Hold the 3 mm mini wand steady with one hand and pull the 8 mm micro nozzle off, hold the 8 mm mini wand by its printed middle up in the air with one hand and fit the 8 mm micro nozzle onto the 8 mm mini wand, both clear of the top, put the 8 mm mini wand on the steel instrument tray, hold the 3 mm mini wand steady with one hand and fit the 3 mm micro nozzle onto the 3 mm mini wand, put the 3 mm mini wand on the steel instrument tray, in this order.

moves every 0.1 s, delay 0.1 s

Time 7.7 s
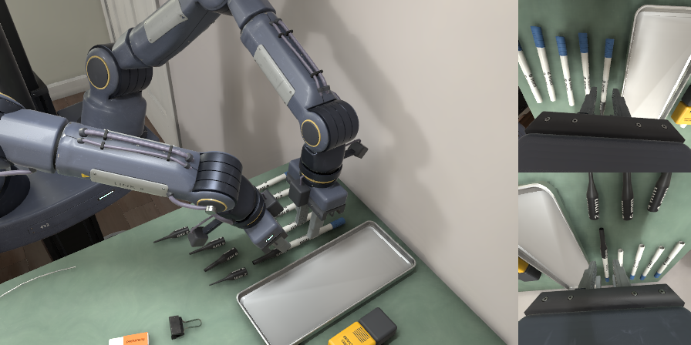C544 R508674383541588524450500587030e409599372 L521675390491599495550500413028e485586454

R499515501 L499514501
R498511500 L499510500
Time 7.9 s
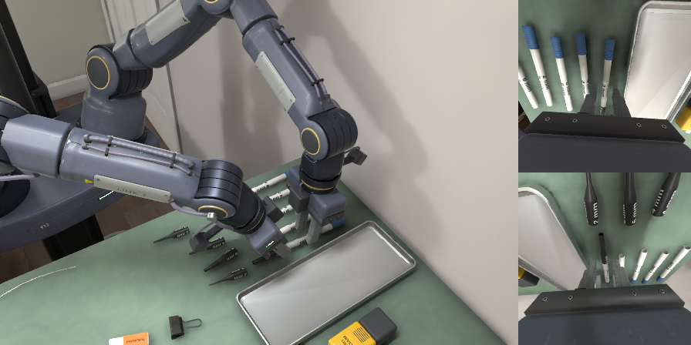C544 R509678384541588523450500587030e410600372 L521679391491599495550500413028e486588454

R498509500 L499509500
R499506500 L499506500
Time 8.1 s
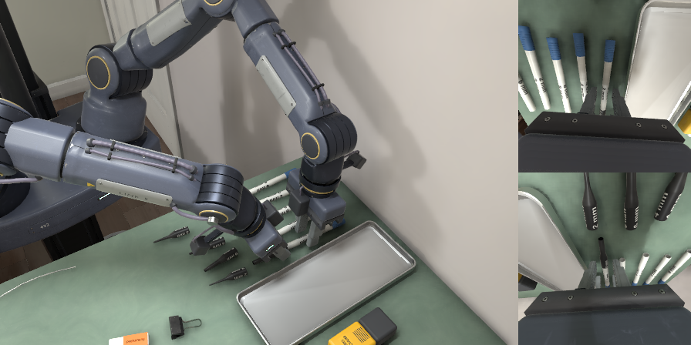C544 R508680384541588523451500587030e410601372 L521681391491599495550500413028e487589453

R499502500
hold
